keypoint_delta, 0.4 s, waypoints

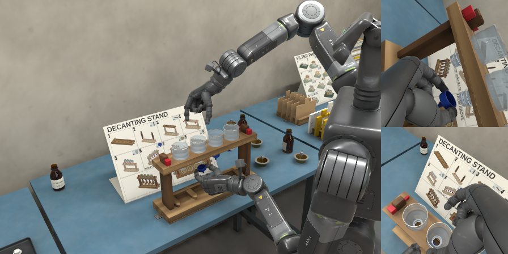R -2 572 1184, -17 90 -41, -79 13 60, 47, tips 15 4 124, 16 89 125, 6 44 75, -10 40 66, -21 39 59. L 9 763 1162, -38 0 93, 89 -27 36, 14, tips 15 -26 124, 15 -66 125, 7 -45 63, -10 -43 56, -22 -42 51. Base. Camera 910, -2 45 89, 100 4 0

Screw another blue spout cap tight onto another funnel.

R486502473525526565527514554t500500500i500500500m500500500r500501499l500500500 L493498519489505496514497506t502481494i503519493m500500500r500500500l500500500 B500500500
